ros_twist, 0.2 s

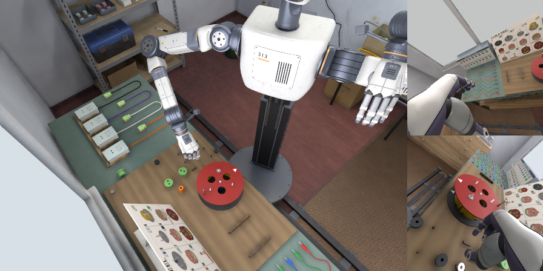R 369 -248 101, 0 0 -100, 51 86 0, 18, tips 15 24 124, 16 70 126, 7 44 73, -10 41 65, -22 40 59. L 250 300 568, 0 0 -100, -100 0 0, 96, tips 15 12 123, 21 -106 124, 4 -106 125, -13 -107 122, -28 -104 102. Base. Camera 908 164 1177, -49 -32 -81, -46 89 -7

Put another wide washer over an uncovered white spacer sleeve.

right_twist: {linear: {x: -0.030, y: -0.211, z: -0.049}, angular: {x: 0.00, y: -0.01, z: 0.58}}
right_gripper: {position: 0.018}
right_thumb: {thumb_x: 0.000, thumb_y: 0.000, thumb_z: 0.000}
right_index: {index_x: 0.000, index_y: 0.000, index_z: 0.000}
right_middle: {middle_x: 0.000, middle_y: 0.000, middle_z: 0.000}
right_ring: {ring_x: 0.000, ring_y: -0.005, ring_z: -0.003}
right_little: {little_x: 0.000, little_y: 0.000, little_z: 0.000}
left_twist: {linear: {x: 0.000, y: 0.000, z: 0.000}, angular: {x: 0.00, y: 0.00, z: 0.00}}
left_gripper: {position: 0.096}
left_thumb: {thumb_x: 0.000, thumb_y: 0.000, thumb_z: 0.000}
left_index: {index_x: 0.000, index_y: 0.000, index_z: 0.000}
left_middle: {middle_x: 0.000, middle_y: 0.000, middle_z: 0.000}
left_ring: {ring_x: 0.000, ring_y: 0.000, ring_z: 0.000}
left_little: {little_x: 0.000, little_y: 0.000, little_z: 0.000}
cmd_vel: {linear: {x: 0.000, y: 0.000}, angular: {z: 0.00}}
